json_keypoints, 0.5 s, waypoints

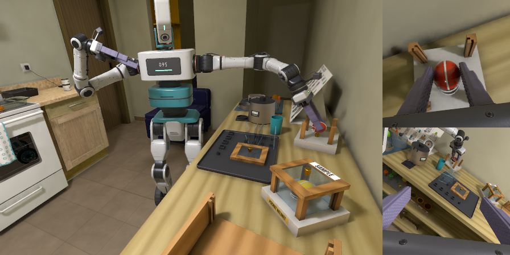R 372 -87 371, 0 92 -39, 94 14 33, 128. L 428 756 87, 25 50 -83, 89 -45 0, 48. Base. Camera 1303 362 446, -90 -17 -39, -16 98 -6
{"right": {"points": [372.0, -197.0, 418.6, 303.1, -96.9, 347.2, 441.5, -76.6, 395.3]}, "left": {"points": [397.5, 695.7, 185.8, 458.5, 741.0, 86.8, 397.5, 771.6, 86.8]}, "base": [0.0, 0.0, 0.000]}

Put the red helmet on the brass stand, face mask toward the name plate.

{"right": {"points": [371.9, -197.0, 418.6, 303.0, -96.9, 347.2, 441.4, -76.6, 395.3]}, "left": {"points": [396.8, 695.9, 178.7, 453.3, 743.3, 79.7, 401.3, 769.5, 79.7]}, "base": [0.1, 0.0, 0.000]}
